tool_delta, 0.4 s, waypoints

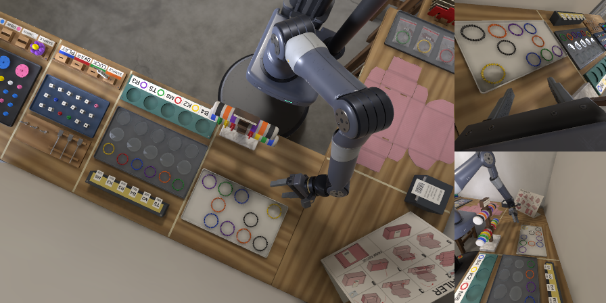R 192 1018 -74, -72 68 -13, -62 -55 56, 72. Base. Camera 1108, -1 100 7, 100 1 0

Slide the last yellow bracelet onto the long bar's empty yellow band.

R544459523516498548500
